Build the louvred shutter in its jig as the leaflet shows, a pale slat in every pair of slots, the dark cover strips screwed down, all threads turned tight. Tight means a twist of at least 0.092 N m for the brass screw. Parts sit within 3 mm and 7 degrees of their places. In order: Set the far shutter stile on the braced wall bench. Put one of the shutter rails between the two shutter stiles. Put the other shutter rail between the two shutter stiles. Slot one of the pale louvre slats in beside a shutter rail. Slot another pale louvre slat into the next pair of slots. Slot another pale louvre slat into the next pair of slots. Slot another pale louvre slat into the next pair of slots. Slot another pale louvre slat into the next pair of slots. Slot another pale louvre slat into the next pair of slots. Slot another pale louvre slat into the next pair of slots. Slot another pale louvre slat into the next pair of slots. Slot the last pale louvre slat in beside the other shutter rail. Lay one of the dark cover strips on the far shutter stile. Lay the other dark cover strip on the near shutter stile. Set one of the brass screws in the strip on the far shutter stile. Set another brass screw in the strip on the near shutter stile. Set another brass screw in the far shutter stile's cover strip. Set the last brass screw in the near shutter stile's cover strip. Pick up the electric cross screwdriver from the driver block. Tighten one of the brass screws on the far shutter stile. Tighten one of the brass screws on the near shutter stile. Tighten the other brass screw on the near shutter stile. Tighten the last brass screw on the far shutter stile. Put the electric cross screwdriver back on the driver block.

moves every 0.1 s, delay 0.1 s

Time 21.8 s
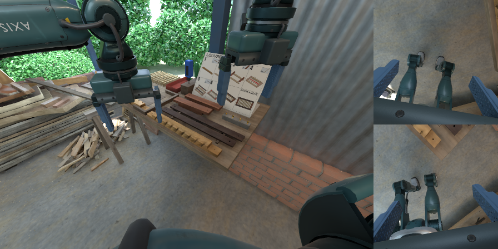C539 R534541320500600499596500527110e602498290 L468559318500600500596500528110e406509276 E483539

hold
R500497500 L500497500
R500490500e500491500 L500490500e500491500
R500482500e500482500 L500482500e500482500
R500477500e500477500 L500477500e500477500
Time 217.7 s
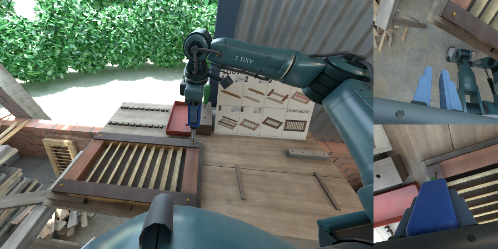C543 R508578340500600499482499402042e578534316 L397576271500600500599500514013e367549208 E491543

R500486499
R499481499
R499487499
R500495500
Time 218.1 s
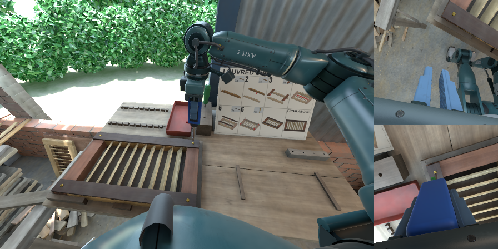C543 R508574340499600499482499402042e577532316 L397576271500600500599500514013e367549208 E491543

hold
hold
R502488504
R504478510
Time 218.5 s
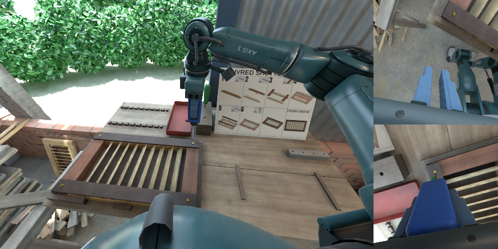C543 R508573340499600499482499402042e577531316 L397576271500600500599500514013e367549208 E491543

R509479523500499500500
R515488536500498500500
R521495549501497499500
R523497554501497500500
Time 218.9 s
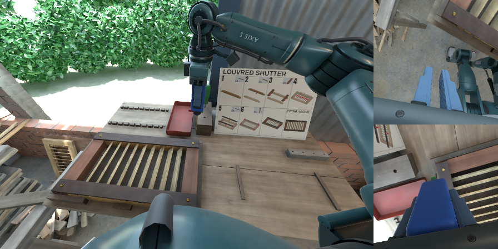C543 R512566349500600499483498401042e576528316 L397576271500600500599500514013e367549208 E491543

R522505551501497500500
R520512545
R513512530501499499500
R507505516
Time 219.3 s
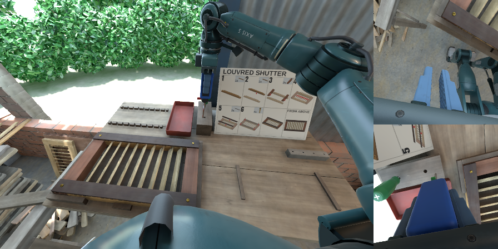C543 R521568369500600499487499401042e571529317 L397576271500600500599500514013e367549208 E491543

R502500506501499500500
hold
hold
hold
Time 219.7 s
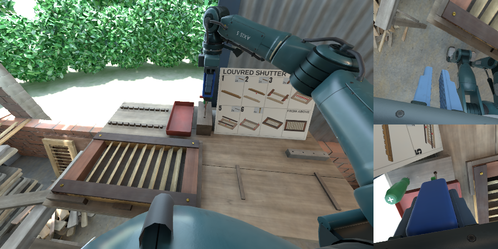C543 R523569374500600500488500401042e569529317 L397576271500600500599500514013e367549208 E491543

R500504500
R500509500
R501512500501500500500
R501512500
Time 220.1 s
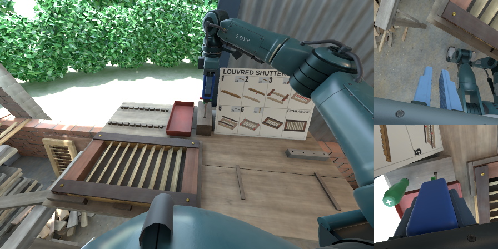C543 R523572374500600500488500401042e570530317 L397576271500600500599500514013e367549208 E491543

R500518499
R500525500
R500528500
R500526500
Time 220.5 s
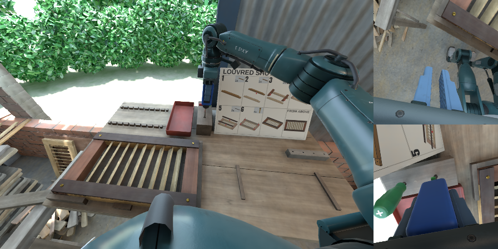C543 R523580374500600500488500401042e571534317 L397576271500600500599500514013e367549208 E491543

R500517500
R500509500
hold
hold
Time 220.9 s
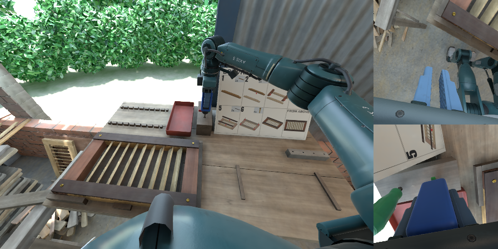C543 R523587373500600500488500401042e572538317 L397576271500600500599500514013e367549208 E491543

hold
R500500500500500500518
hold
hold
